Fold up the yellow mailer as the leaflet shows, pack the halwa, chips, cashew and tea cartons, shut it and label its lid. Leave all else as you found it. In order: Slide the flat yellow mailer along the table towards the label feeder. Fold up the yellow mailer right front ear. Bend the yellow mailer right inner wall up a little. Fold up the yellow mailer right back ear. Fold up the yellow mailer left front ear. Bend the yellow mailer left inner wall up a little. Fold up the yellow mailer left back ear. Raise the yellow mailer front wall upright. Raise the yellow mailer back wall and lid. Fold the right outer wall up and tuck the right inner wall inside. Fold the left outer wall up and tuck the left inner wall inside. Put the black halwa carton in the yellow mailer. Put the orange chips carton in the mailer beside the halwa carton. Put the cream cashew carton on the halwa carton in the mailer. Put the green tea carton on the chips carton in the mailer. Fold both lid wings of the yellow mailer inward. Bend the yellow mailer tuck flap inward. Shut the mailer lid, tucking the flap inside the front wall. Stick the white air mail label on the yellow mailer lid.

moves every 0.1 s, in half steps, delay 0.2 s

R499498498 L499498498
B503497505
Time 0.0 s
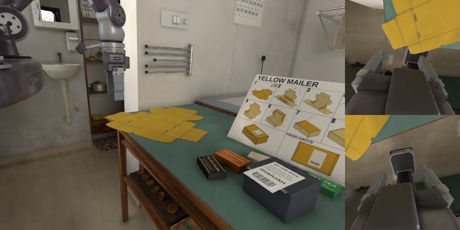C517 R457535402500600499547500412094e435418372 L435539491500600500547500412094e404427460

B509490518
B518480534
B526472549
B532466560
B535464565
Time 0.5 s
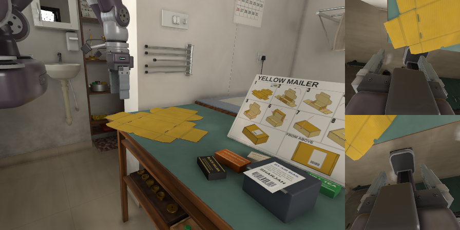C517 R463534406500600499555499417094e445418374 L433539493500600500555500417094e406427458

R500500500 B534464564
B531468558
B525473548
B517481534
B508491517
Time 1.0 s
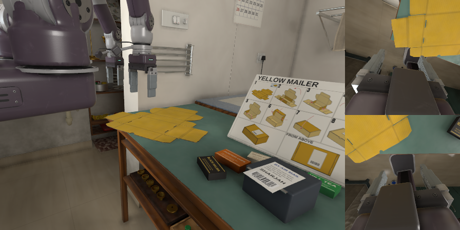C517 R478535418500600499571500430094e464418381 L430539496500600500571500430094e409427457

hold
hold
hold
hold
hold
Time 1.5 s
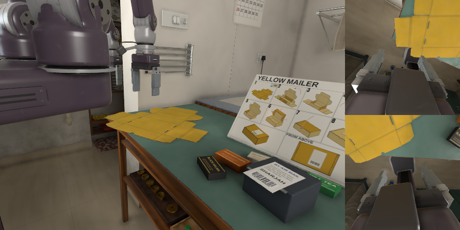C517 R479535420500600499575499433094e469418384 L428539497500600500575500433094e410427456

hold
hold
hold
R532532500500494500477 L492538471500492500469
R565564504500488500460 L488578445500486500460
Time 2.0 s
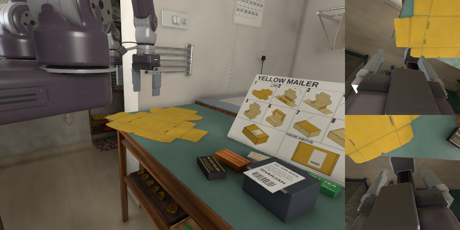C517 R479535420500600499574500433094e469418385 L428539497500600499575500433094e410427457

R578578505500488500460 L489592436502484499460
R578578505502488499465 L486592433502482499460
R575576504502486499500 L484590434500482500460
R575576504501486497477 L485584436500484500476
R575576504501486497500 L491550461502490499500
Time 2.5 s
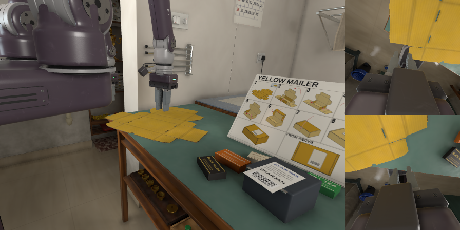C517 R498555422499600499582501442024e485434396 L424563480500600500584500446013e415438462

R571570504503488497500
R545542502503492497500 L499498496
R515512499
hold
hold
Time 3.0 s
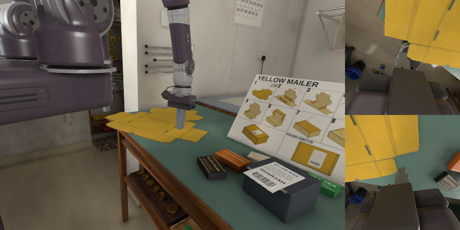C517 R512569424499600500586501450000e496447400 L423569476500600500586500450000e416443463

hold
hold
hold
R501498497
hold
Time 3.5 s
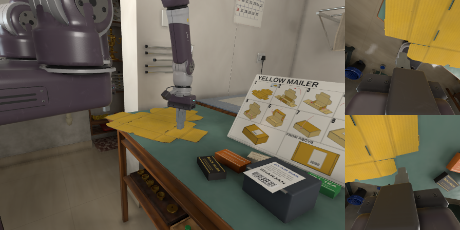C517 R512569424500600500586500450000e496447400 L423569476500600500586500449000e416443463

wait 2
R498526501 L497524499
R496554501499502503500 L497548497
R496564499 L499558498
R496556499500500500500 L502554499
R496538499 L501538496500500500500
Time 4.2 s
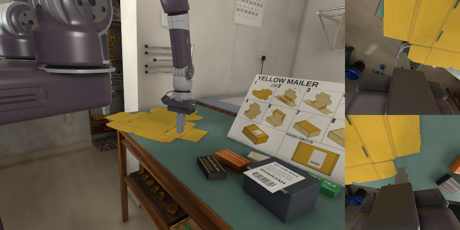C517 R512575424499600500586500449000e497453402 L423575475500600500586500450000e417448465

R494520500 L504520494
R488508502 L508512493
R485504505 L512508492
R482506508 L514504491
R482504508 L512500492
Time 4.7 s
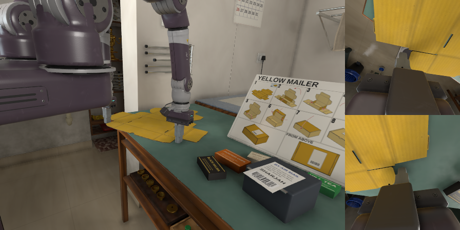C517 R511584424500600500586500449000e498460404 L424585475500600500586500449000e420457468

R485506507 L507498496
hold
hold
R491496503 L501490497
R492488501 L503482495
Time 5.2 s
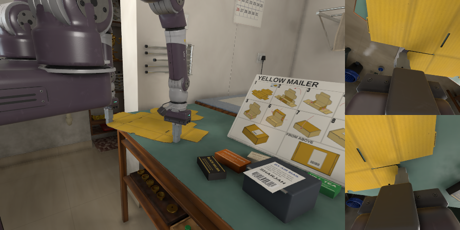C517 R509584425500600499586499449000e496460405 L427585473500600500586500450000e422458466

R501486485 L510482480
R512490466 L518488460
R519494451 L526494447
R526496445 L531498441
R527498442 L532498439
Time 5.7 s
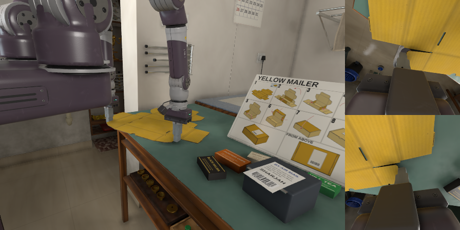C517 R510582422500600499586500449000e497458403 L428582470500600500586500450000e424455463

R525500441 L532498439
R522500446 L528500446
R516502459 L524504458
R507506477 L514508474
R499508492 L506508492
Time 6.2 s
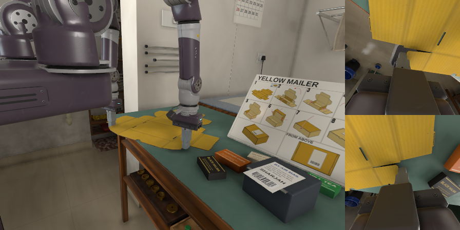C517 R518582408500600500586500449000e506456395 L436582455499600501587501450000e435455453

hold
hold
hold
R501498496 L497498503
R508496493 L492492507
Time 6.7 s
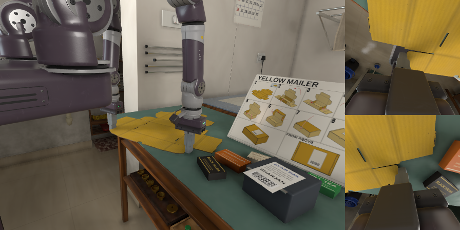C517 R519583404500600500586500449000e508458393 L437584452499600500586501450000e437456451

R509496495 L491474505
L501458502500500500530
L539468504
L581488509
L584498510500500500530
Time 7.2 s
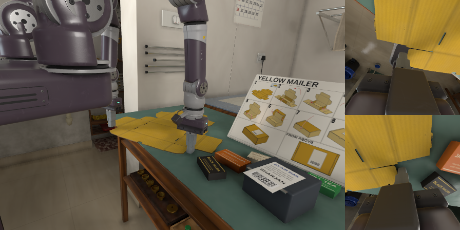C517 R521583404499600500586501449000e509458392 L436579453500600500586500450012e434451451

L559500507500500500500
L540498506
L530498501
L528500501
L528500503
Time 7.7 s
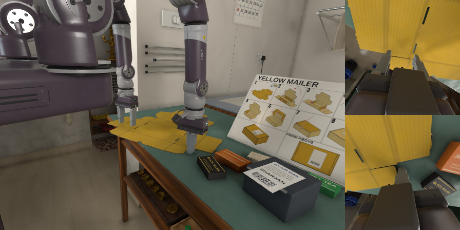C517 R521583404499600500586501449000e509458392 L454578455499600500586500450060e443451448

L530500502
L533498504500500500530
L559498506
L594500510
L581508509499500498500
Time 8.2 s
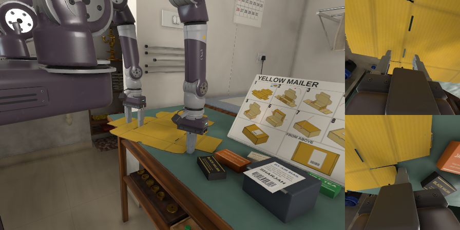C517 R521583403499600500586501449000e509458392 L462578456499600500586501450067e446453446

L535518503
L504524501
L498522501
R496498499 L497520499
R496502501 L497518499
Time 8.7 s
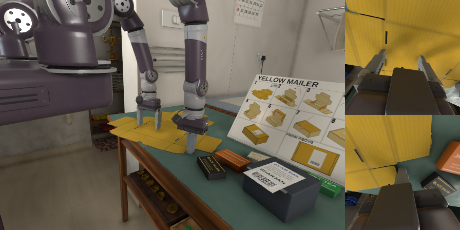C517 R521583403499600500586501449000e509457392 L477582458499600500586500450090e452460444

R493504504500498500500 L497520499
R490502508
R490500508
hold
hold
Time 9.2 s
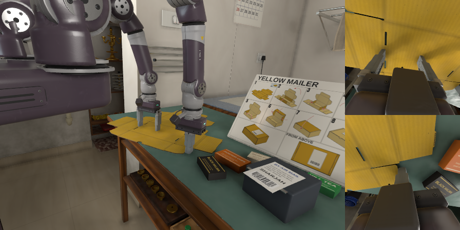C517 R519584404500600500586500450000e508458393 L477583458500600500586500450090e452462444

R494500506
R492498507
R490490508
R488478508
R485468511
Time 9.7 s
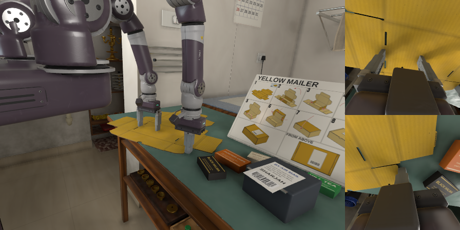C517 R519584404500600500586500450000e508458393 L477583458500600500586500450090e452462444

R482462515
R473456520501500502500
R462454525
R451458536
R441468545
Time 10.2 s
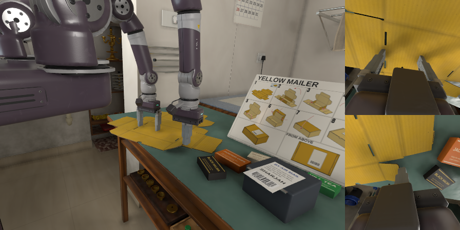C517 R516574406500600499586499449000e504450393 L477583458500600500586500449090e452462444

R436486547
R432502544
R437524538
R446538533
R461542523
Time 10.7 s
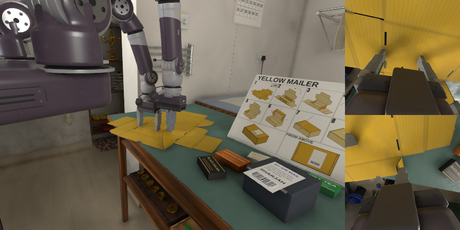C517 R501568416500600499586500449000e491444399 L477583458500600500586500449090e452462444

R473542515
R486532509
R494522506
R499514503
R500502500
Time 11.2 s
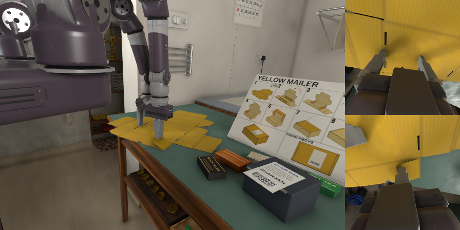C517 R491579421500600499586500449000e485453407 L477583458500600500586500449090e452462444

R508458497
R521416495
R552414491
R583438489
R604470490
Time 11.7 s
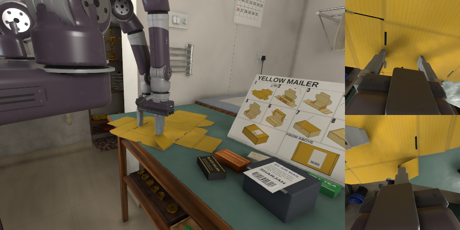C517 R493571421500600500586500450000e485447403 L477583458500600500586500449090e452462444

R613496490
R618510488
R618514488
R618518488
R616522486
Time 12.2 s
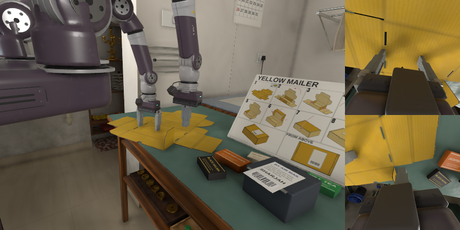C517 R520564418499600500586501450000e500445394 L477583458500600500586500449090e452462444

R609536486
R597552486
R563568492
R529570499
R504546505
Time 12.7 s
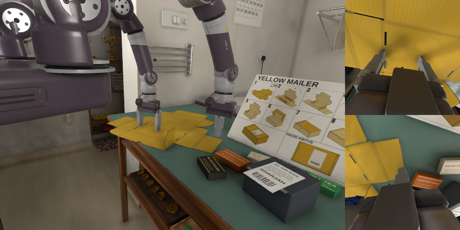C517 R549573415498600500586502449000e517460389 L477583458500600500586500449090e452462444

R492518507
R484504510
R482500510
R487500506
hold
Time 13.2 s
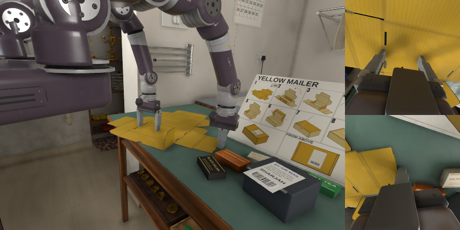C517 R551584416499600500586501450000e519470391 L477583458500600500586500449090e452462444

hold
hold
R489500506
R487498506501502502500 L497518499
R485490507
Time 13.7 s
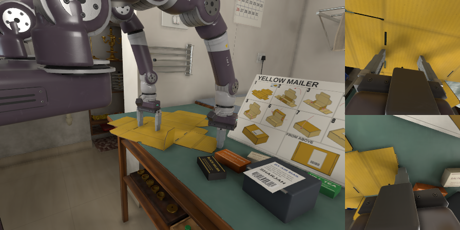C517 R550584416500600499586499449000e518470391 L477583458500600500586500449090e452462444

R484482510
R480472511
R479462511
R473456515
R467456520
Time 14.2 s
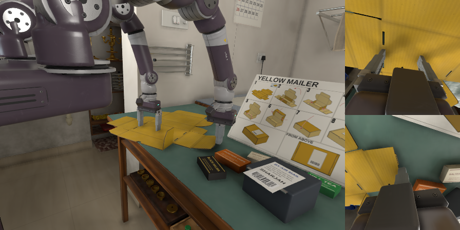C517 R549579417501600499586499449000e517466392 L477583458500600500586500450089e452462444

R454462526
R447468531
R452484527
R465494520
R485486513
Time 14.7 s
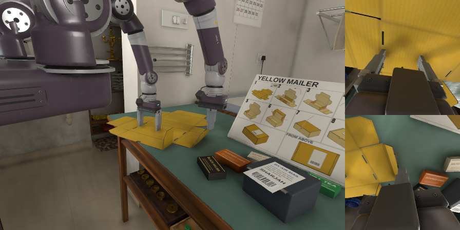C517 R540567422501600499586499449000e510454394 L477583458500600500586500450090e452462444

R507474515
R532482552
R548504592
R544538599
R532566584
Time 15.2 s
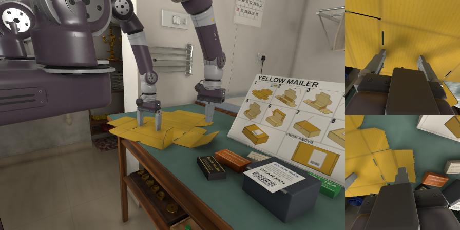C517 R542563432500600499586500449000e508454396 L477583458500600500586500450090e452462444

R513588551
R498592520
R491560510
R488524508
R486504509
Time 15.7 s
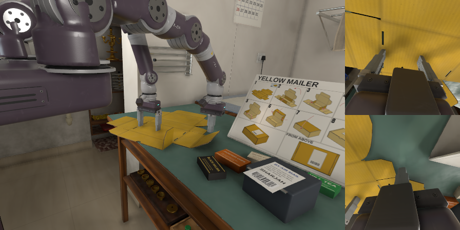C517 R547582447499600499586500449000e510484404 L477583458500600500586500450090e452462444

R484502510
R490500508
L495518497
hold
hold
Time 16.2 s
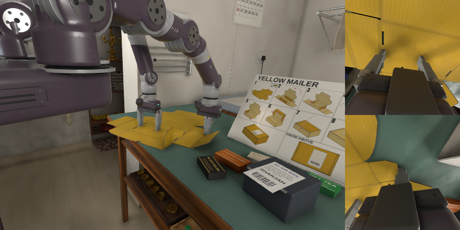C517 R544584449500600499586500449000e508487405 L477583458500600500586500450090e452462444

R494500502
R493498504
R489490506
R487478506
R484470508
R480464509
R471458514
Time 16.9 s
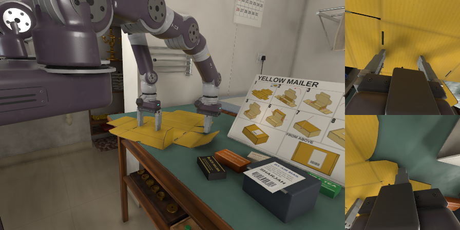C517 R544581449501600499586499449000e508484405 L477583458500600500587500450090e452462444

R460456520
R444460527
R432470531
R425492536
R426514537
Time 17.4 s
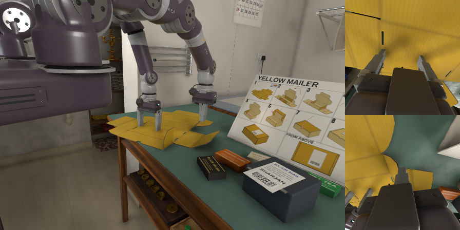C517 R535568454501600500586499448000e501469409 L477583458500600500587500450090e452462444

R433536533
R444550527
R460554520501500502500
R475544515
R485534507
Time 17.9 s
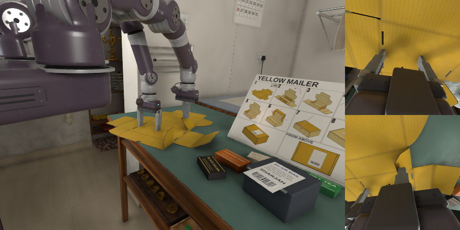C517 R518574464500600499586500449000e493476414 L477583458500600500587500450090e452462444

R493522504
R497514503
R498502501
R500458494
R499418485500498500510
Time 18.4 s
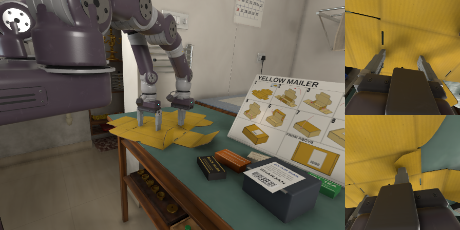C517 R515581465500600500586500448000e492482415 L477583458500600500587500450090e452462444

R487432467500486500509
R471470451498468501525
R473498456498446501500
R479514463496428501518
R485520469496420501500
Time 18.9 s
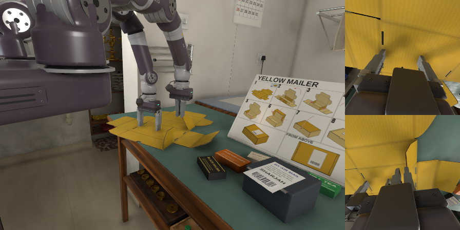C517 R512568459500600501591500459025e490463412 L477583458500600500587500450090e452462444

R487528467496418501519
R487530467496418501500
R485538463494418502518
R487538462492420503500
R489540461491424503511
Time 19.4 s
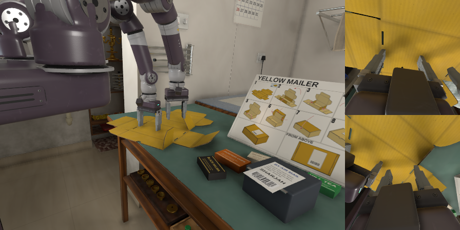C517 R508569453502600503595497532061e489459411 L477583458500600500587500450090e452462444

R492552465489436504500
R495554479492450503500
R494540489496472501500
R497526497 L495516497
R498520501 L495498497
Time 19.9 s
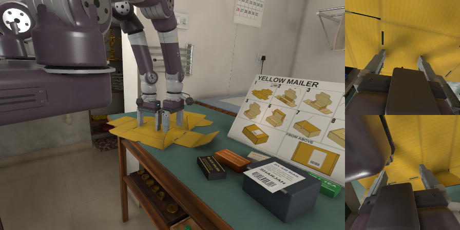C517 R505580446500600501555500584090e489464411 L478583458500600500587500450090e452462444

R501516502 L486480496500500500471
R500518500 L444474496
L394482491500502500460
L372488490500502500471
L370490491500502500473
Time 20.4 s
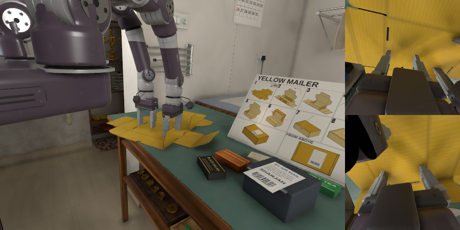C517 R505583445500600500551501586090e489467412 L472580457500600500587500450061e450457444

L370494491
L381500491499500503495
L426530493
L471556495
L498546494
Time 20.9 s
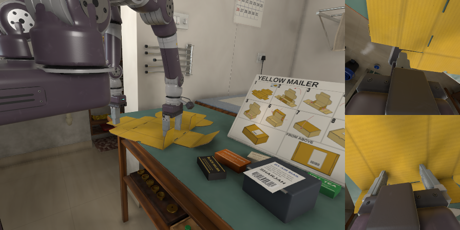C517 R505583445500600499551501586090e489467412 L435578454501600500586499449000e434453454

L509520490
L516502490
L516498492
L511500496
hold
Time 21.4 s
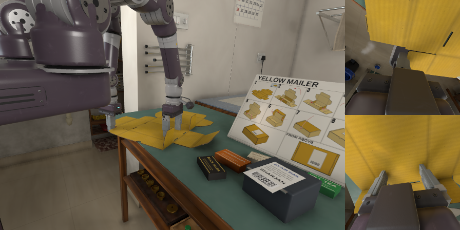C517 R505583445500600500551500586090e489467412 L435586452500600500586500449000e437459454

hold
hold
L510498499
R497520497 L512496498499498498500
L513488500
L515478499
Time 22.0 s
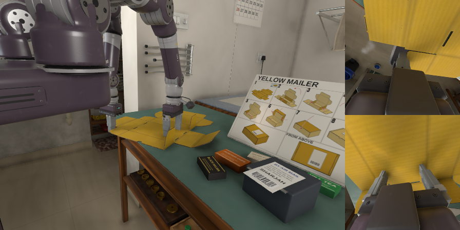C517 R505583446500600499551501586090e489467412 L436586452499600500586501449000e438459453

L518468496
L521462495
L530458490
L541454484
L556450477
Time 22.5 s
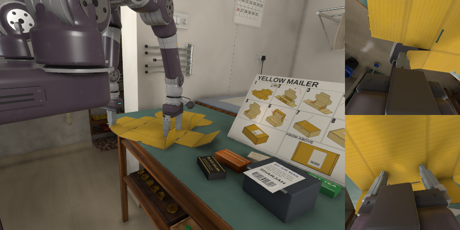C517 R505583446500600499551500586090e490467412 L437580451499600500587501451000e438452451

L567452473
L569474466
L570498464
L564522464
L555536469
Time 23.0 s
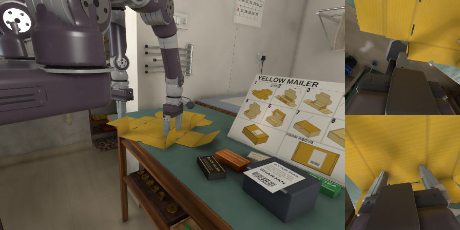C517 R505583446500600500551500586090e489467412 L453568443499600500587500450000e444443436

L539544476
L525544485
L515534493
L508522497
L504514499
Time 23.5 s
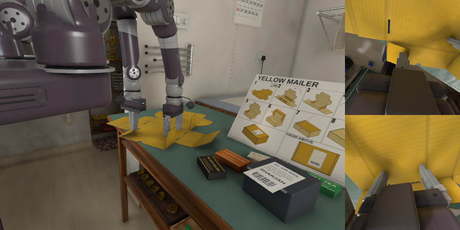C517 R505583446500600500551500586090e489467412 L464579436499600500587501450000e452453432

L500500500
L493458504
L484418516
L465414541
L449438568
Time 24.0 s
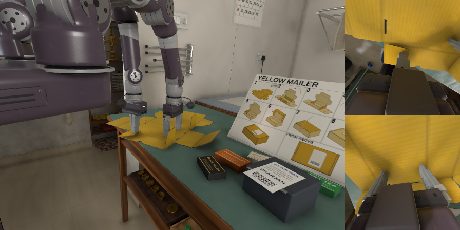C517 R505583446500600500551500586090e489467412 L465577437500600500587500450000e451451432

L438470586
L432496593
L429510596
L431514595503500501500
L429516596
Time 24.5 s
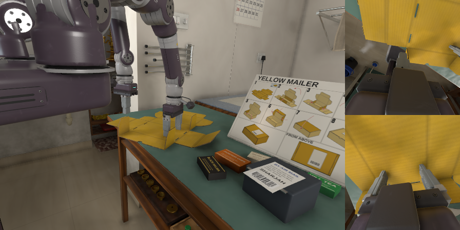C517 R505583446500600500551500586090e489467412 L451564454500600499587499450000e437439444

L429520596
L433536588
L441554577
L462566551
L482568523
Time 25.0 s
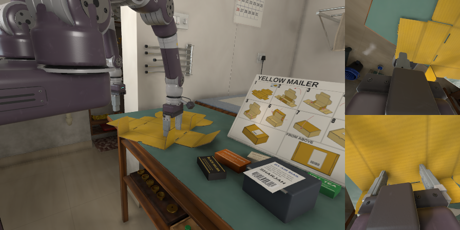C517 R505583446500600500551500586090e489467412 L433571479501600499587499450000e422446463

L499546504
L511518494
L516502490
L518502490
L513502494
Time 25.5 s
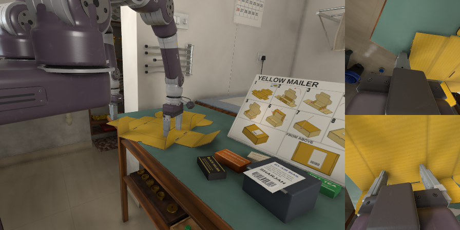C517 R505583446500600500551500586090e489467412 L429584486500600500587500450000e421459470

hold
L507502496
hold
hold
R494522496 L509502495499498498500
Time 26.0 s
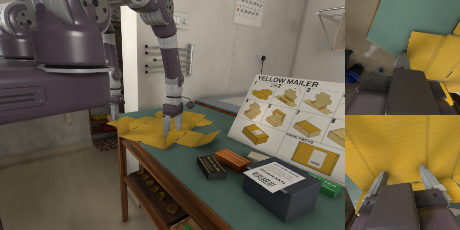C517 R505583446500600499551500586090e489467412 L431584485499600500587501450000e422459469

L513500494
L515492493499498498500
L516482490
L520470489
L523462486
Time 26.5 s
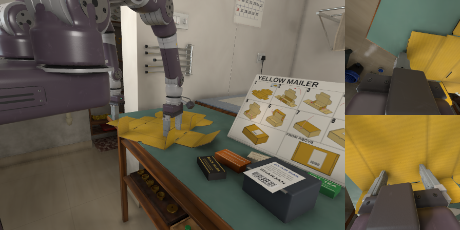C517 R505583446500600499551500586090e490467412 L431583485499600501587501451000e423458468

L530456483
L539458478
L550464473
L555472469497500497500
L550486473
